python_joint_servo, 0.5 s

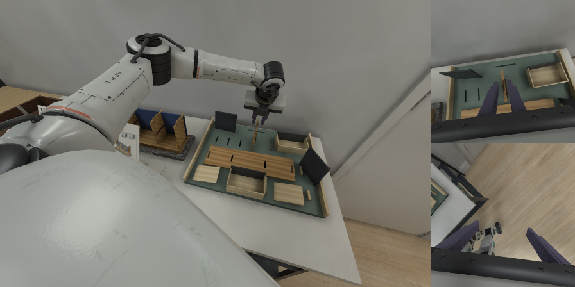R joints 121 80 -90 117 -71 114 -114, 330 -380 1121, 0 0 -100, -42 -91 0, 128. L joints 98 37 -107 81 -109 71 76, 647 290 964, 41 22 -88, 46 -89 0, 24. Torso joints 391. Base. Head 43 45. Camera 129 55 1363, 52 48 -71, 68 -73 0
right.servo_j([2.105, 1.403, -1.576, 2.042, -1.233, 1.988, -1.993])
right.gripper.move(0.128)
left.servo_j([1.717, 0.654, -1.875, 1.409, -1.900, 1.231, 1.334])
left.gripper.move(0.024)
torso.move(0.391)
base.move(0.000, 0.000, 0.000)
head.move(0.751, 0.784)

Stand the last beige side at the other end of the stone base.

left.servo_j([1.622, 0.639, -1.901, 1.389, -1.980, 1.151, 1.390])
head.move(0.749, 0.784)
